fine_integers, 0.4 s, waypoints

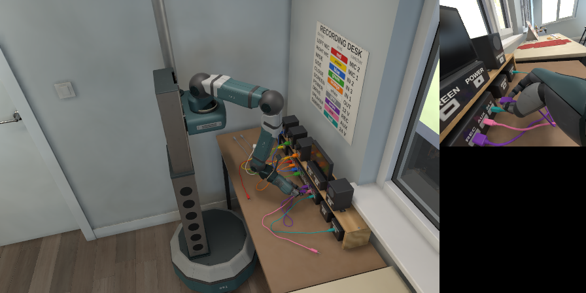R 422 -312 92, 79 -2 -61, -3 -100 0, 5, tips 16 34 124, 16 61 124, 7 45 63. Base. Camera -76 -1329 1219, 11 79 -60, 97 -21 -9
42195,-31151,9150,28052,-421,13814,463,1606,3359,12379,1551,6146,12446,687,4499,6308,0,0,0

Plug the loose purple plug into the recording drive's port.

42055,-31139,9235,28042,-395,13861,0,1616,4050,12180,1646,5547,12268,685,4502,6300,826,0,0
